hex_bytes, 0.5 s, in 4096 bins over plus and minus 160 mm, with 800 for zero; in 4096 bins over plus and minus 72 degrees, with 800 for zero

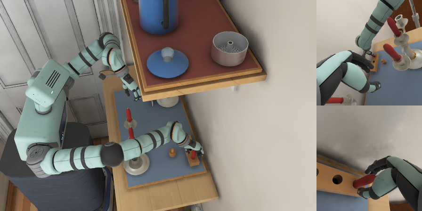R 138 1187 667, 0 100 1, 97 0 -23, 35, tips 12 15 104, 20 64 105, 5 63 105. L -141 959 830, -1 100 0, -81 -1 59, 33, tips 12 -17 104, 20 -62 105, 5 -62 105. Base. Camera 1273, -2 78 63, 100 3 0

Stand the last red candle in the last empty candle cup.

8097FF7FD800800800E6A7FF8C280980273980C80073F801800800800800800800979800800800800800800800800800800800800
